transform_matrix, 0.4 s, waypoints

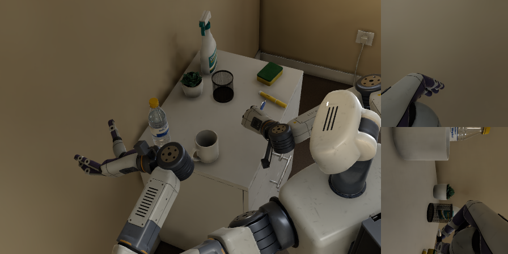R 563 -66 93, 60 -50 -62, 73 66 18, 0, tips 13 36 125, 16 55 127, 6 44 69, -10 41 61, -21 40 55. L 415 470 466, 97 24 4, 20 -88 43, 96, tips 15 12 123, 21 -106 124, 4 -106 125, -13 -107 122, -28 -104 102. Base. Camera -370 485 1360, 61 -20 -76, -42 -90 -9
right matrix: -0.318 0.733 0.602 0.563 0.565 0.656 -0.500 -0.066 -0.761 0.181 -0.623 0.093; gripper: 0.000; thumb: 0.013 0.036 0.125; index: 0.016 0.055 0.127; middle: 0.006 0.044 0.069; ring: -0.010 0.041 0.061; little: -0.021 0.040 0.055
left matrix: -0.137 0.200 0.970 0.415 0.405 -0.883 0.239 0.470 0.904 0.426 0.040 0.466; gripper: 0.096; thumb: 0.015 0.012 0.123; index: 0.021 -0.106 0.124; middle: 0.004 -0.106 0.125; ring: -0.013 -0.107 0.122; little: -0.028 -0.104 0.102
base: 0.000 0.000 0.000

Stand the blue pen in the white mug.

right matrix: -0.290 0.584 0.758 0.564 0.817 0.563 -0.121 -0.038 -0.498 0.584 -0.641 0.144; thumb: 0.015 0.044 0.123; index: 0.017 0.047 0.124; ring: -0.010 0.041 0.060
left matrix: -0.137 0.200 0.970 0.415 0.405 -0.883 0.239 0.470 0.904 0.425 0.040 0.466
